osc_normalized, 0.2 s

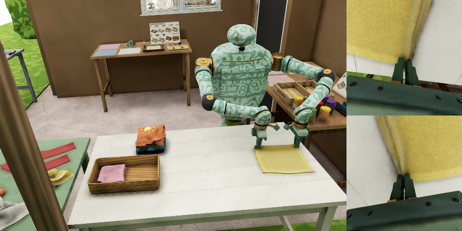R 480 10 827, 0 0 -100, 99 -10 0, 5. L 498 224 827, 1 0 -100, -100 8 -1, 7. Base. Camera 1695 -518 1736, -88 4 -48, 7 100 -5

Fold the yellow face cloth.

[-0.172, -0.006, 0.006, 0.000, 0.000, 0.000, 1.00, -0.172, -0.013, -0.001, 0.000, 0.000, 0.000, 0.86, 0.000, 0.000, 0.000]
